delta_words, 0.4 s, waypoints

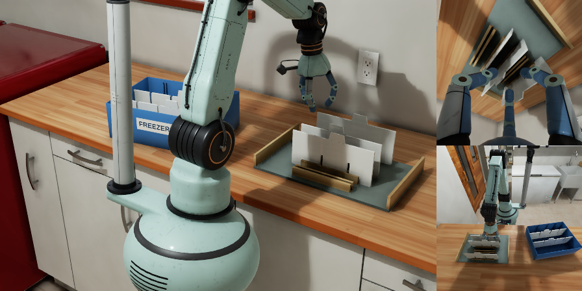R 266 684 1573, 12 99 -7, 46 1 89, 45, tips 0 -31 146, 27 15 147, -26 16 147. Base. Camera 882, -1 46 89, 100 2 0

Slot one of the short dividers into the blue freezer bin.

R right 60 down 11 near 26 cw 9t500500500i500500500m499501500 B500500500
